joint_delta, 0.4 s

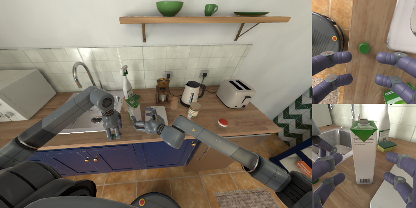R joints 48 33 -72 117 -159 29 -55, 515 239 119, 49 83 -27, 86 -51 1, 80, tips 22 -49 176, 22 50 176, -22 49 176, -22 -49 176. L joints -24 61 23 126 -114 102 51, 409 364 43, 0 1 -100, 87 50 1, 39, tips 22 29 156, 22 -29 156, -22 -29 156, -22 29 156. Torso joints 635. Camera 130 25 609, 71 22 -67, 29 -96 0

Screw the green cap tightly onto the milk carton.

R475433512414516481443485t500507500i500493500m500493500r500507500 L462523488488501441504491t500495498i500507498m500507498r500492498
